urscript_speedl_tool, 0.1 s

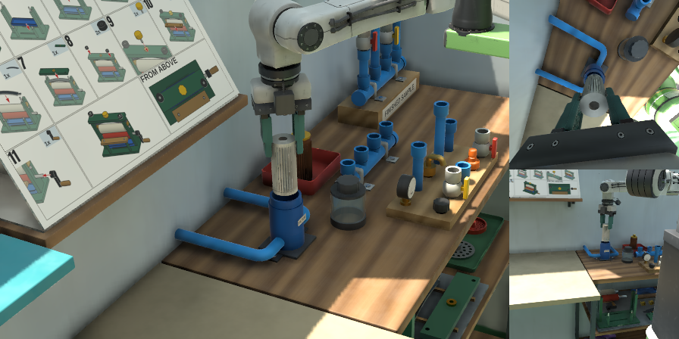R 14 649 1310, 0 100 0, 99 0 13, 43. Base. Camera 849, -3 47 88, 100 5 0

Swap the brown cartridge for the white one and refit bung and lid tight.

speedl(in_tool([0.004, -0.001, 0.044, 0.00, 0.00, 0.00]), a=5)
rq_move(155)
set_base([0.000, 0.000, 0.00])
